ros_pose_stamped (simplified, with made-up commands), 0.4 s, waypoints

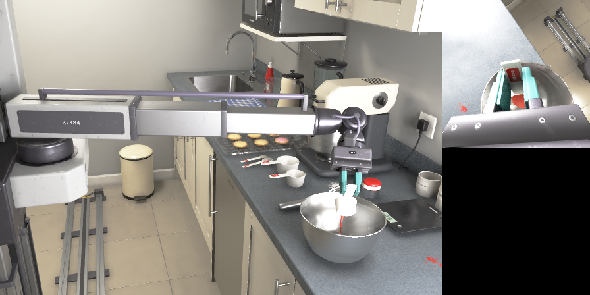R 792 -334 1153, -29 -62 -73, -91 42 0, 21. Base. Camera 223 -1155 1658, 25 89 -39, 96 -26 2
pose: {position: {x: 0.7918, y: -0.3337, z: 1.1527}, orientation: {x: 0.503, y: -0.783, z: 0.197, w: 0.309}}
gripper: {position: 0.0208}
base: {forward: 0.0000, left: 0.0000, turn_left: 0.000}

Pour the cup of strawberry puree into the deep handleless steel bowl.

pose: {position: {x: 0.8018, y: -0.3120, z: 1.1872}, orientation: {x: 0.474, y: -0.739, z: 0.259, w: 0.402}}
gripper: {position: 0.0000}
